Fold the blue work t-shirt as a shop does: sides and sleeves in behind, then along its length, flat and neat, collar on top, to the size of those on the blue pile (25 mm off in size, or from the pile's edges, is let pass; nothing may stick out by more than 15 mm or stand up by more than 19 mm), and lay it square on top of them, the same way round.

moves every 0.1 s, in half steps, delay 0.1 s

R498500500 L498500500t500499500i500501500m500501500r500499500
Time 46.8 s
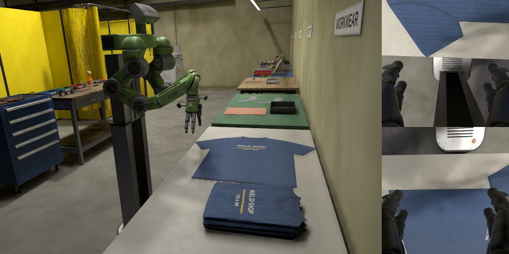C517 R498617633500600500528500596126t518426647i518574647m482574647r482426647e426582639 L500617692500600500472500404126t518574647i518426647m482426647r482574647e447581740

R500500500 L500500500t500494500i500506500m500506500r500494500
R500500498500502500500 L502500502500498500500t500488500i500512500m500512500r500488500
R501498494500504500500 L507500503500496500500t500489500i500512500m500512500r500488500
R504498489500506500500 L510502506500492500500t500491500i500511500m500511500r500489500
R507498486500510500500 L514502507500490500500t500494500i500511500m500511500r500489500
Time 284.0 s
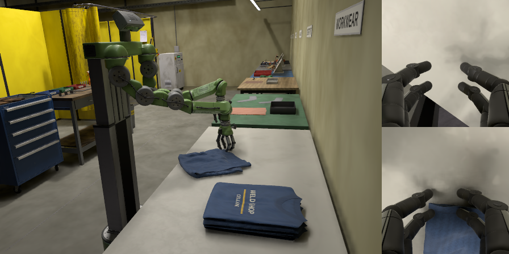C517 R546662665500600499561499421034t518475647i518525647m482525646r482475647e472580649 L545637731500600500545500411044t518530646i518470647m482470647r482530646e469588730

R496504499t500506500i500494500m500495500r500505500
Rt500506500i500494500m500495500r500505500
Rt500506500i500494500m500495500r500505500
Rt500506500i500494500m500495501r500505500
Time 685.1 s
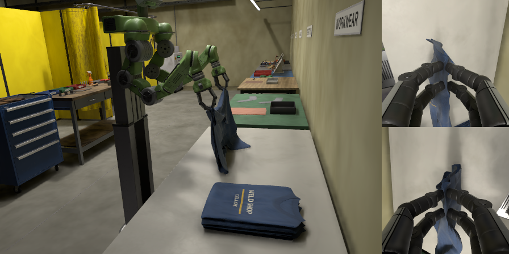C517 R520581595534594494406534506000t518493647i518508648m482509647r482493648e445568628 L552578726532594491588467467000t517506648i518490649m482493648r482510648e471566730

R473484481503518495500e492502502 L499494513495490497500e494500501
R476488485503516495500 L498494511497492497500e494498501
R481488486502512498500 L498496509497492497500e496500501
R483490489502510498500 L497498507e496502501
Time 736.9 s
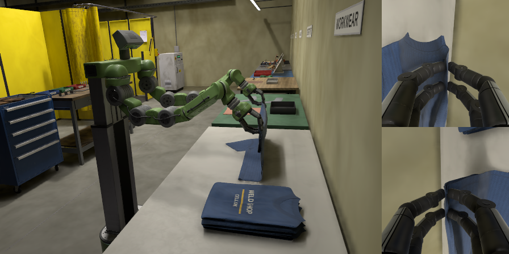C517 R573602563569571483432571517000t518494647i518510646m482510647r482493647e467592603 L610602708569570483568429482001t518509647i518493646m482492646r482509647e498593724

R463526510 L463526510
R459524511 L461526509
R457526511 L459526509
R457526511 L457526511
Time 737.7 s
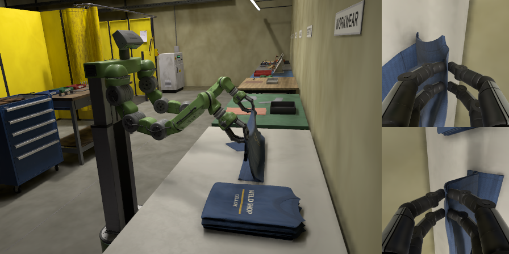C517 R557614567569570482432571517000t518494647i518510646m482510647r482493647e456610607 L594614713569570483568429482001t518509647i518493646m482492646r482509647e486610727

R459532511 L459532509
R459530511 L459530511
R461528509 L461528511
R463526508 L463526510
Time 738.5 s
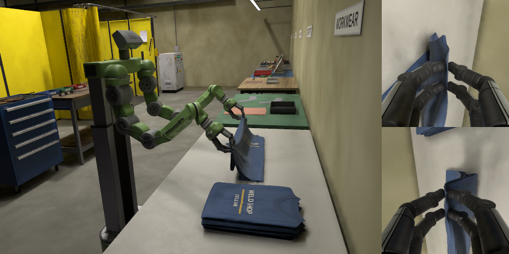C517 R542627571569570483432571517000t518494647i518510646m482510647r482493647e442623612 L579627716569570483568429482001t518509647i518493646m482492646r482509647e471624729

R475520506 L477522507
R479520507 L479520505
R482516504 L480518504
R486514503 L485514505
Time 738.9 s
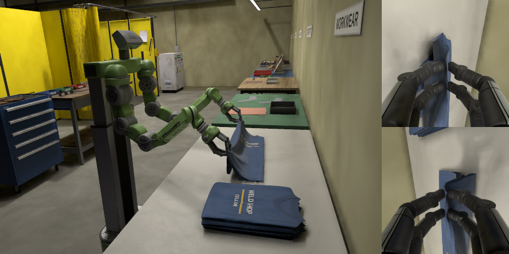C517 R537631573569571483432571517000t518494647i518510646m482510647r482493647e437627614 L574631718569570483568429482001t518509647i518493646m482492646r482509647e466628729

R488510503 L489510505
R490506502 L492504502
R494502501 L494504501
hold
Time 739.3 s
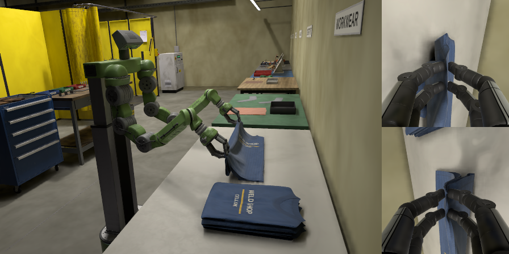C517 R535633573569571483432571517000t518494647i518510646m482510647r482493647e434629615 L572634718569570483568429482001t518509647i518493646m482492646r482509647e463630730

R498500500
hold
hold
hold
hold
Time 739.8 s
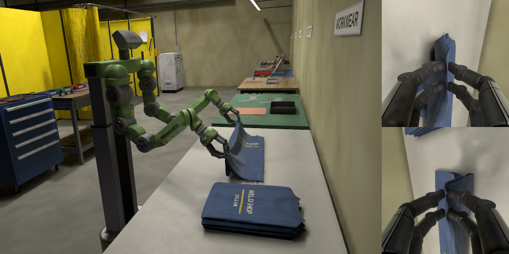C517 R535634573569571483432571517000t518494647i518510646m482510647r482493647e434629615 L572634718569570483568429482001t518509647i518493646m482492646r482509647e463630730

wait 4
R494498501500502500500 L496500501
R492498502 L494502501
R489500505 L492504502500500502500
R485502505 L491508504
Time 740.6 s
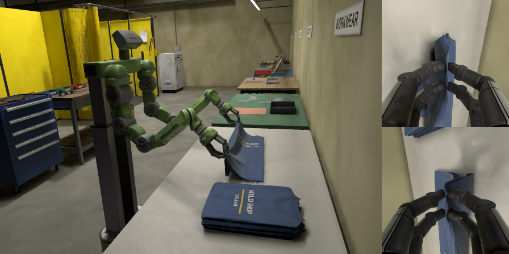C517 R535634573568571482432571518000t518494647i518510646m482510647r482493647e434629616 L572634718569570483568429482001t518509647i518493646m482492646r482509647e463630730

R481504506500502502500 L489512505500502502500
R477506507 L485516505501502504500
R473506508501502504500 L482518504499502504500
R469510509501502504500 L480520504501502504500
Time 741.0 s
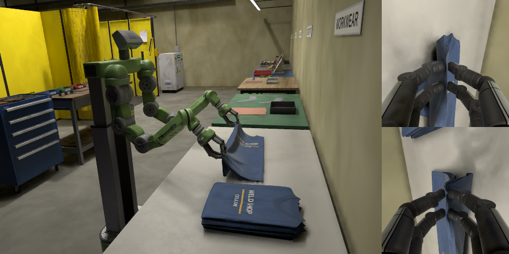C517 R531635574568571482431570519000t518494647i518510646m482510647r482493647e431631617 L570637719567572482570431481001t518509647i518493646m482492646r482509647e461631730

R467512509501502504500 L480524504501504506500
R465516510503502503500 L479526507502504508500
R466516512503504505500 L477528507502502508500
R464520512502504508500 L477528509502502508500
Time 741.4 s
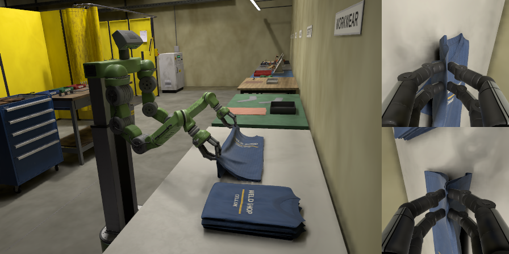C517 R525638576565573481430568521000t518494647i518511646m482510647r482493647e427633619 L566643720563575481572434479001t518509647i518493646m482492646r482509647e458633730

R464522514502502508500 L477528509502502510500
R466526512502502508500 L477526509504502509500
R468526511504502507500 L479524509504502507500
R468526511504502507500 L481522508502502508500
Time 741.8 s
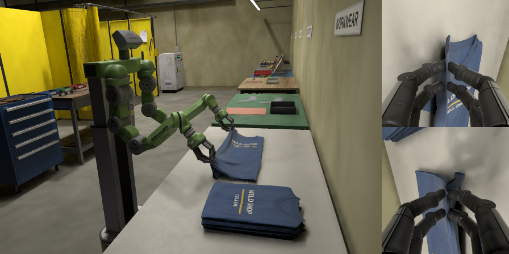C517 R518643579561577481427564523000t518494647i518511646m482510647r482493647e421635622 L561649722558579482576439477001t518509647i518493646m482492646r482509647e456634731

R470526511502502510500 L483520508502504508500
R472526512502502510500 L485516507502504508500
R474526512504504509500 L485516507504502507500
R475526509504504507500 L487512507503502505500
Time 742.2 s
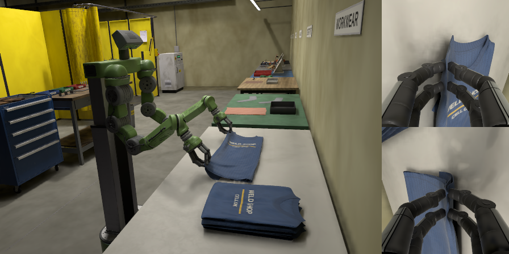C517 R511649581556581482423559525000t518494647i518511646m482510647r482493647e417636624 L558653723553583482578444474001t518509647i518492646m482492646r482508647e455634731

R477522509502502508500 L487510505501502506500
R479520509502502508500 L489508505501502506500
R483518508502502508500 L491508504
R485516507503502505500 L491506504501502504500
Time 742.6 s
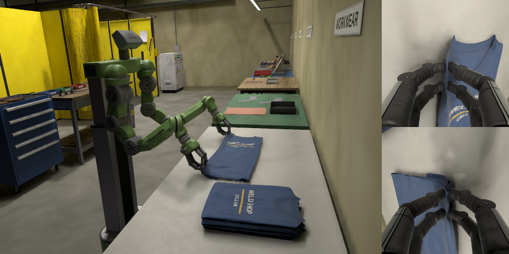C517 R507654583551584482420554528000t518494647i518511646m482510647r482493647e415637626 L555656724549585483581448472001t519509647i518492646m482492646r482508647e454634731

R487514505503500503500 L493504504501502504500
R489510505501500504500 L495502503
R492506502 L496502501502500502500
R494504501 L496500501
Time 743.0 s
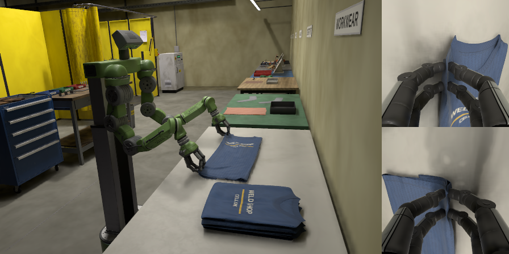C517 R504657584547586483419550529000t518494647i518511646m482510647r482493647e413637627 L554657725547586483581450471001t519509647i518492646m482492646r482508647e454634732

hold
hold
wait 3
L500500500
hold
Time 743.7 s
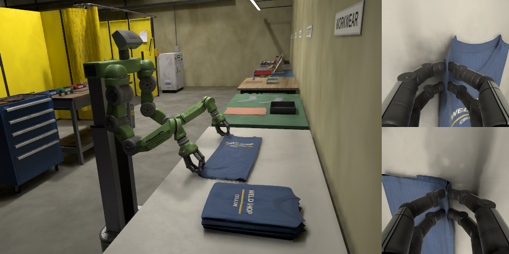C517 R504658585547587483419550529000t518494647i518511646m482510647r482493647e413637627 L554658725547587483582450471001t519509647i518492646m482492646r482508647e454634732

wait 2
Li500534478
Rt500517489i500473484m500473484r500526483 Lt500483490i500526485m500525485r500474484
Rt500496497i500496495m500496495r500502495 Lt500502497i500502496m500501496r500497495
Rt500479500i500517500m500518500r500479500 Lt500519500i500480500m500480500r500519500
Rt500476501i500523501m500524501r500474501 Lt500523500i500474501m500475501r500524500
Rt500475501i500525502m500526501r500472501 Lt500521501i500473502m500474502r500526501
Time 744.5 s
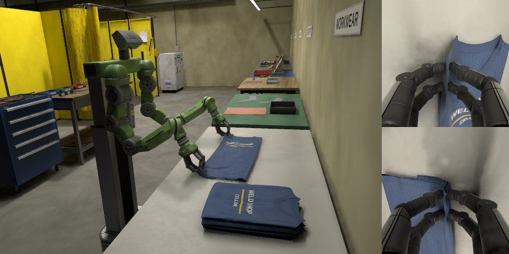C517 R504658585547587483419550529006t518488645i518511644m482511645r482490645e413637627 L554658725547587483582450471007t519514645i518491645m482489644r482511645e454634732

Rt500489500i500512501m500513500r500486500 Lt500509500i500487500m500487500r500513500
Rt500497500m500503500r500496500 Lt500501500i500496500m500496500r500504500
Rr500501500 Lm500501500r500499500
Ri500499500r500502500 L496498501
R496498501 L494498501i500501500
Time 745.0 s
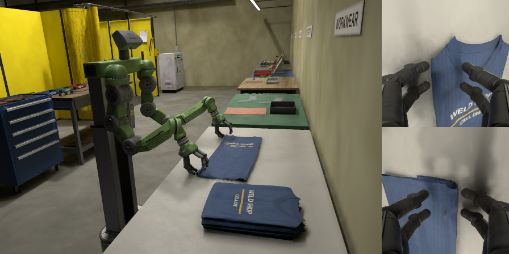C517 R504658585547587483419550529050t518467647i518533647m482533646r482467647e413637627 L554658725547587483582450471049t519532646i518467646m482467646r482533646e454634732

R490498502 L492498502
R488496503 L488496503
R484496503 L484494503
R483496506 L482494504
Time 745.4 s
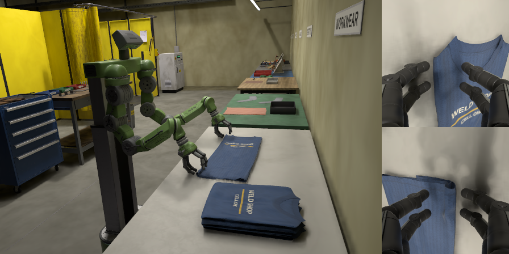C517 R502657585547587483419550529049t518468647i518532647m482532647r482468647e412637628 L553658726547587483582450471048t519532646i518468647m482468646r482532646e453634732

R483494506 L482494504
R482492504 L482494504
R482490504 L484490503
R484486503 L484486503
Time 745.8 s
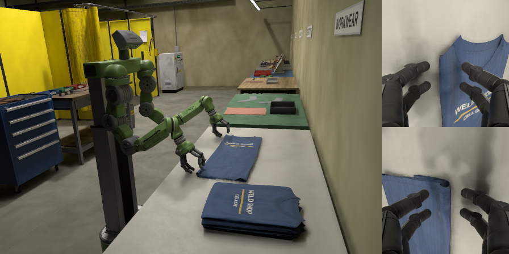C517 R499657586547587483419550529049t518468647i518532647m482532647r482468647e409638629 L549657726547587483582450471048t519532646i518468647m482468646r482532646e450635732

R488482503 L486482503
R490478502 L490478502
R494472501 L494472501
R496468501 L496468501
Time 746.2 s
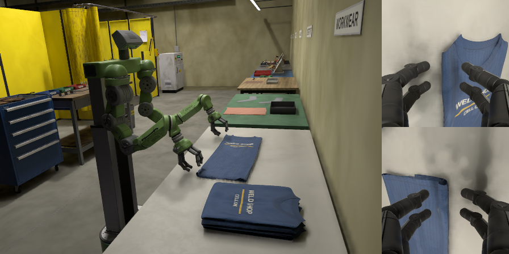C517 R497653586547587483419550529049t518468647i518532647m482532647r482468647e408637629 L547653727547587483582450471048t519532646i518468647m482468646r482532646e449634732

R500468500503500503500 L496466501501500504500
R504468499504498509500 L494466499502498508500
R508468498505496511500 L491468498505496511500
R506470499505496511500 L489470496505496511500
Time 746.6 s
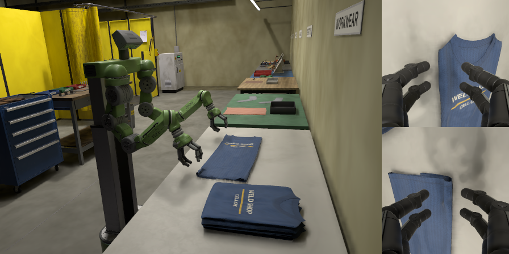C517 R497647587545588484417547530049t518468647i518532647m482532647r482468647e412634627 L546646727545588484583452471048t519532646i518468647m482468646r482532646e452631732

R506472499504496509500 L489470496504496509500
R504474501504496509500 L489472498504496509500
R504474501504496507500 L492476500504496509500
R502478502504496507500 L494478499502498508500
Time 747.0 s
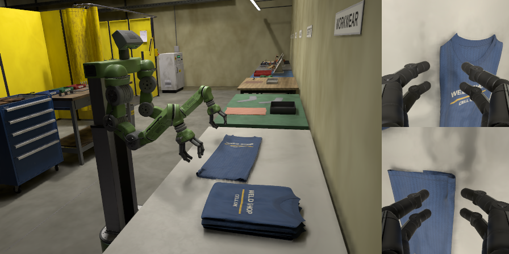C517 R498641586538592488413540529049t518468647i518532647m482532647r482468647e419628624 L544641727539591488587460472048t519532646i518468647m482468646r482532646e456626731

R502482500501498506500 L493482497501498506500
R502484500501498506500 L493486497503498505500
R500488500 L496490499
L496492501500500502500
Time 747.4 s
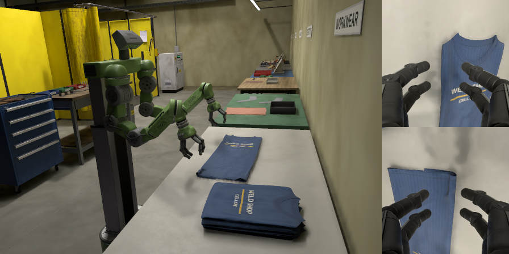C517 R499637587534594491410535527049t518468647i518532647m482532647r482468647e422623622 L543637726534593491590465473048t519532646i518468647m482468646r482532646e458622731

R498496500
hold
hold
hold
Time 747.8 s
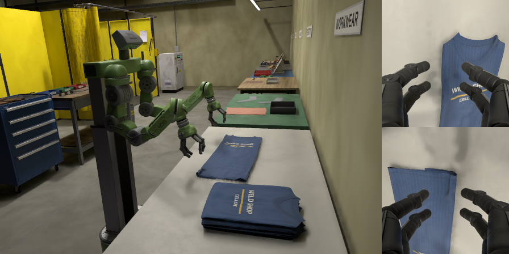C517 R499636587533594491410535527049t518468647i518532647m482532647r482468647e423622622 L543636726533594491590465473048t519532646i518468647m482468646r482532646e458621731

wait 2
B500497504
B499489513
B499479525
B498470536
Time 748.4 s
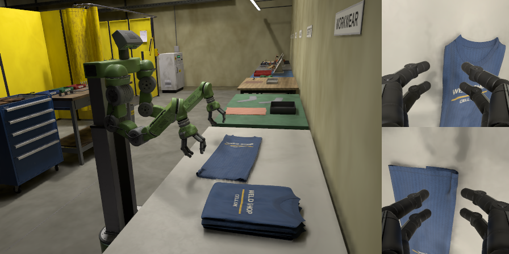C517 R501636587534594492410535525049t518468647i518532647m482532647r482468647e423622621 L541637728533594492591466475048t519532646i518468647m482468646r482532646e457621730

B498462546
B498454555
B498447563
B498442569
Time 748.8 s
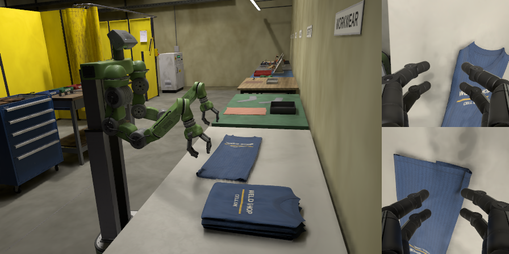C517 R509636587535594497407535512049t518468647i518532647m482532647r482468647e427622610 L529636732535594497593465488048t519532646i518468647m482468646r482532646e447621723

B499438574
B499435579
B499433581
B499433581
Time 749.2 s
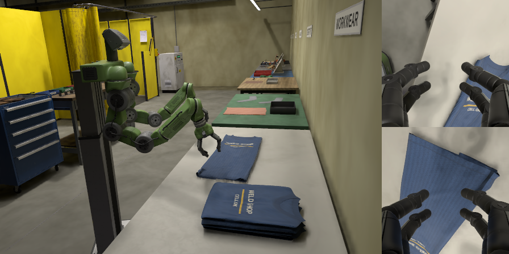C517 R522636589534594504407535491049t518468647i518532647m482532647r482468647e437622594 L509636735534594504593465509048t519532646i518468647m482468646r482532646e432621709

B500434580
B499436578
B499440573
B498445567
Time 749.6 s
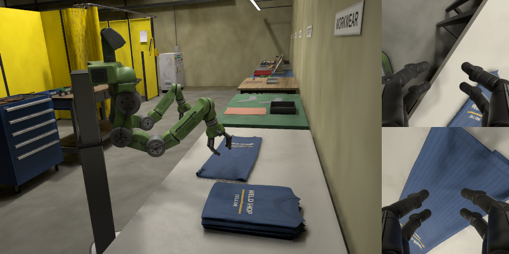C517 R536636595532594512411535470049t518468647i518532647m482532647r482468647e451622580 L489636733532594512589465531048t519532646i518468647m482468646r482532646e420621690

B499451559
B498458551
B498466541
B498474531
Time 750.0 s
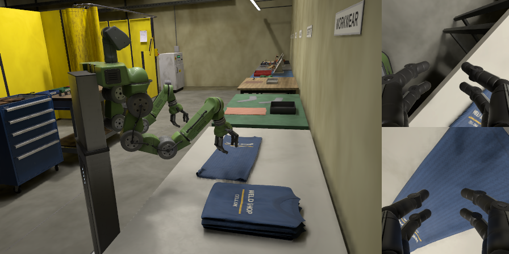C517 R544636600530594518418535455049t518468647i518532647m482532647r482468647e464622572 L475636730530594518582465545048t519532646i518468647m482468646r482532646e413621674

R497498503500500500500 B499483520
R497498503 B500493509
hold
hold
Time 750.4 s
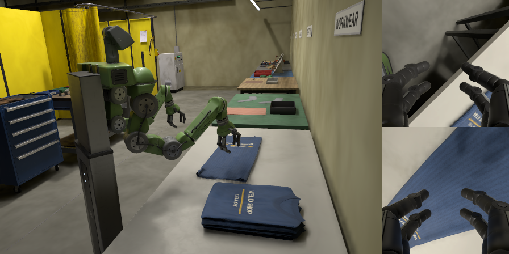C517 R547637602528594519420534451049t518468647i518532647m482532647r482468647e469622569 L471636728529594519580465549048t519532646i518468647m482468646r482532646e412621668

hold
hold
hold
hold
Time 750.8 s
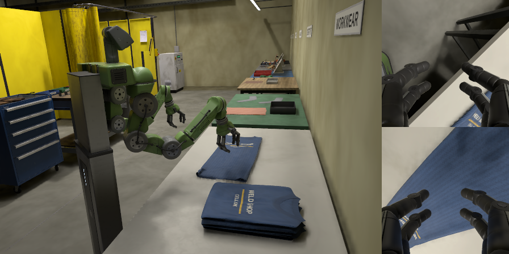C517 R546636603529594519420534451049t518468647i518532647m482532647r482468647e469622569 L471636729529594519580465549048t519532646i518468647m482468646r482532646e412621669

hold
hold
R498498502t500499500i500501500m500501500r500499500 L500498498t500501500i500499500m500499500r500501500
R500498502500498500500 L503498495500498500500
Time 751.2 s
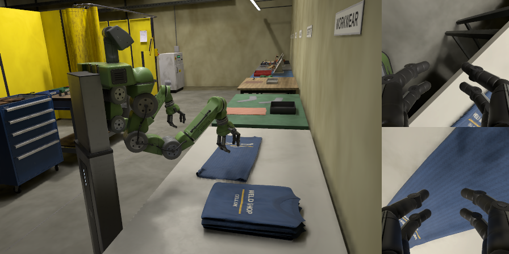C517 R546636603529594519420534451049t518468647i518532647m482532647r482468647e469622569 L471636729529594519580465549048t519532646i518468647m482468646r482532646e412621668

R505500505498496500500 L510498492498496500500
R508500508496496501500 L516498490498496500500
R511498512496494501500 L524500487498494500500
R512498516496492501500 L529500483496494501500
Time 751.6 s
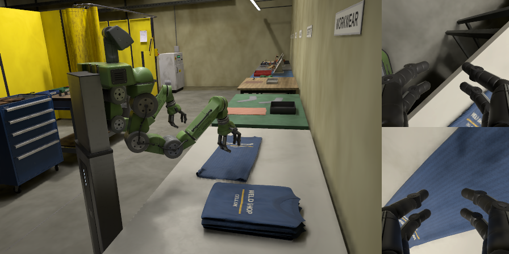C517 R548636605528594518421533449050t518467647i518533647m482533647r482467647e471621570 L474636727528594519579466551049t519533646i518467646m482467646r482533646e413621668

R514500519494490501500 L532498479496492501500
R517500521494490501500 L535498474496490501500
R519500522494488501500 L541498471494488501500
R520500526492488502500 L546500467494488501500
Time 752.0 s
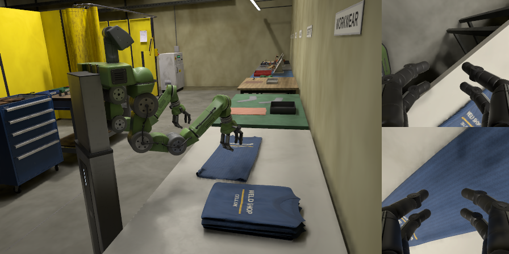C517 R551637609525595516424530442050t518467647i518533647m482533647r482467647e475618573 L481636722526595518576469558049t519533646i518467646m482467646r482533646e417620668

R522500528493486504500 L550500465495488503500
R522500528493486504500 L553500460493486504500
R523502530493484504500 L554498455492486502500
R523502530493484504500 L553500453492486502500
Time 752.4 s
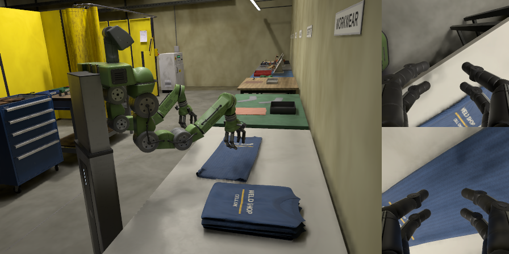C517 R556637615520597512430523433050t518467647i518533647m482533647r482467647e481614578 L492637715522596515570474566050t519533646i518467646m482467646r482533646e424617668

R522502528493484504500 L555500451492486502500
R521500528495484503500 L556502449492484502500
R519502529495484503500e517492513 L557502444492484502500e540480487
R518502527495484503500e531480522 L555502443492484502500
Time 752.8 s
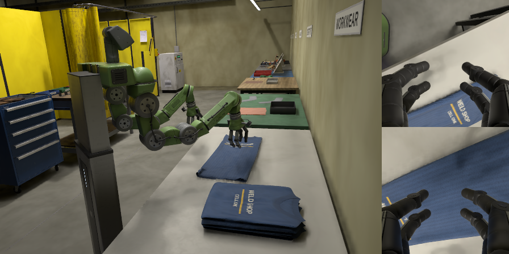C517 R561638621516598510438517424050t518467647i518533647m482533647r482467647e488609583 L504637704518598512563479575050t519533646i518467646m482467646r482533646e432615666

R518502525495484505500e531476522 L552500439490484502500
R513504524495482507500e529474520 L550502438490484502500
R511504520496482509500 L549502432491484504500
R510502518496482511500 L544502429491482504500
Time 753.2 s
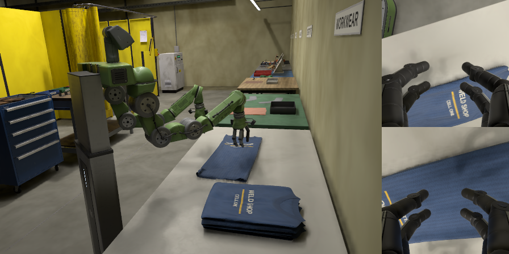C517 R565640627510599507448511416050t518467647i518533647m482533647r482467647e494604587 L516638691514599508554486583050t519533646i518467646m482467646r482533646e441611663

R510502516498484511500 L539502426490482502500
R509504514498484511500 L537506426490484502500
R509504512498484511500 L536506429490486502500
R507504513498486509500 L534506431490486502500
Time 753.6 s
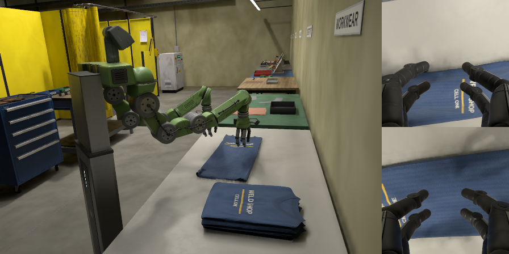C517 R567641630500600505458505410050t518467647i518533647m482533647r482467647e500598591 L525640676510599503543493590050t519533646i518467646m482467646r482533646e448609658

R505506515498488509500 L532508433492488502500
R505508515497490507500 L531508438494490501500
R505506513499494504500 L531508444496492501500
R503506514501496504500 L530508450496494499500
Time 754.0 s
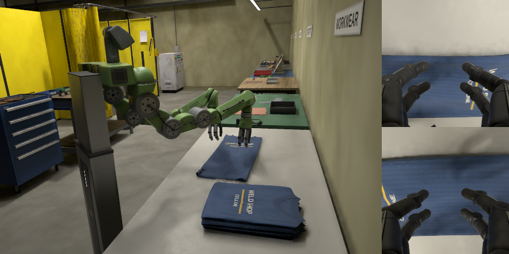C517 R569643633493600503465501406050t518467647i518533647m482533647r482467647e505593594 L532642662508600499535499594050t519533646i518467646m482467646r482533646e455607653

R503506514 L527510457
R503508514500498500500 L525510464
R503512514 L522514471
R503514514 L521518475
